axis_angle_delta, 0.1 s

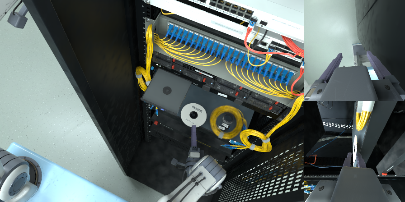R 767 -202 24, 92 38 -9, -8 -3 -100, 18. L 636 185 629, 0 0 -100, 0 -100 0, 80. Camera 348 -198 1219, 35 17 -92, 44 -90 0

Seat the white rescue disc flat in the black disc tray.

right position: 1.3 0.6 0.0; rotation: -0.68 -0.54 -0.50 0.2
left position: 0.0 0.0 0.0
